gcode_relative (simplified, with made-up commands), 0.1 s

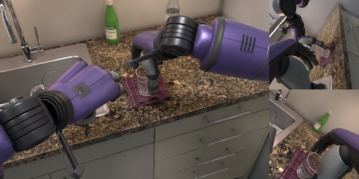R 869 24 78, 16 1 -99, 98 9 16, 110, tips 26 13 218, 41 150 220, 11 149 219, -17 70 115, -38 68 105. L 712 214 123, 57 1 -82, -48 81 -32, 73, tips 26 -32 217, 42 -131 219, 11 -132 219, -18 -70 115, -38 -68 104. Camera 113 202 713, 73 -13 -67, -21 -98 -4

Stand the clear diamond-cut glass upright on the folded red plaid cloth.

T1 G91 G1 X-0.8 Y-0.2 Z5.9 A0.0 B0.0 C0.0 S110.1
T2 G91 G1 X0.0 Y0.0 Z0.0 A0.0 B0.0 C0.0 S73.4
